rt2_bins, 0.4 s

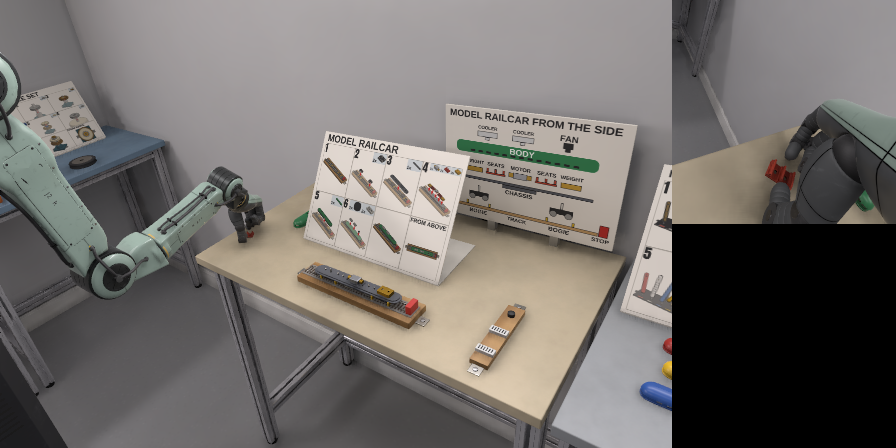R 589 110 4, 2 2 -100, 82 57 3, 19, tips 22 30 128, 23 83 131, 8 52 90, -13 48 79. Base. Camera -129 -928 723, 62 60 -51, 63 -76 -12

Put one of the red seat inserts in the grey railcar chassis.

0 128 128 124 128 128 128 218 128 130 128 128 127 128 128 128 128 128 128 128 128 128 128
